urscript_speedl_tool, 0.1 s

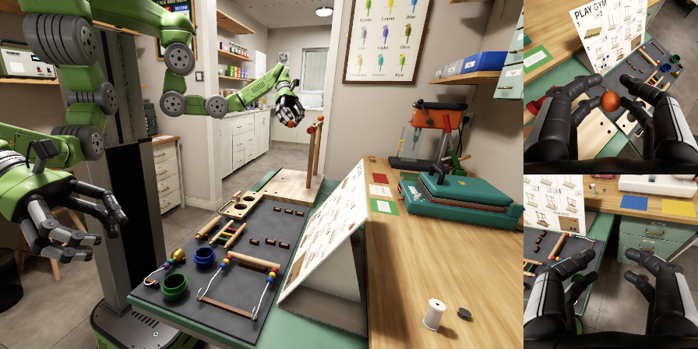R -244 217 320, 81 58 -10, -12 0 -99, 39, tips 18 -28 147, 18 27 146, -18 28 146, -18 -27 146. L 123 101 946, 18 70 -69, -90 -16 -40, 22, tips 19 19 147, 18 -19 147, -18 -20 147, -18 20 147. Base. Camera 462, 1 33 94, 100 -3 0

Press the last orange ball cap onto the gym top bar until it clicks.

speedl(in_tool([0.000, 0.000, 0.000, 0.00, 0.00, 0.00]), a=5) # right
rq_move(176) # right
set_thumb([0.000, 0.000, 0.000]) # right
set_index([0.000, 0.000, 0.000]) # right
set_middle([0.000, 0.000, 0.000]) # right
set_ring([0.000, 0.000, 0.000]) # right
speedl(in_tool([0.016, -0.215, -0.110, 0.67, 0.26, -0.24]), a=5) # left
rq_move(210) # left
set_thumb([0.000, 0.000, 0.000]) # left
set_index([0.000, 0.000, 0.000]) # left
set_middle([0.000, 0.011, -0.001]) # left
set_ring([0.000, 0.000, 0.000]) # left
set_base([0.000, 0.000, 0.00])
